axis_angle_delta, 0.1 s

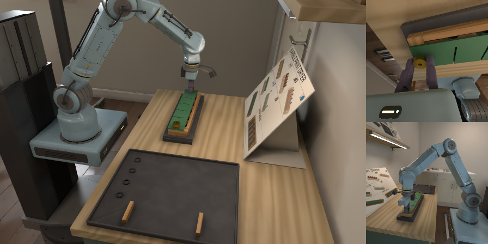R 483 204 66, 0 0 -100, 3 -100 0, 26. Base. Camera 655 -872 575, -16 84 -53, 98 20 2

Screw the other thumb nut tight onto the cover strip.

position: -0.6 0.1 0.0; rotation: 0.00 0.00 -1.00 25.5; gripper: 0.0
base: 0.0 0.0 0.0
